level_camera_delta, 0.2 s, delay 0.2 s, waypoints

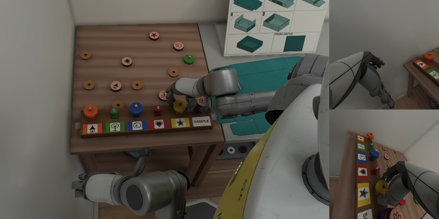R 120 874 542, 1 100 1, -86 1 52, 45, tips 14 20 134, 26 81 136, 7 81 136, -11 47 60. L -104 791 243, -3 94 35, 100 2 4, 104, tips 9 10 133, 25 -112 135, 6 -113 135, -11 -113 131. Base. Camera 1718, 6 86 51, 100 -7 0

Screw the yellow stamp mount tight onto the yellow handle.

R500498499498399501505t499497500i499502500m500502500r500498510 L499501500499501500500 B500500500
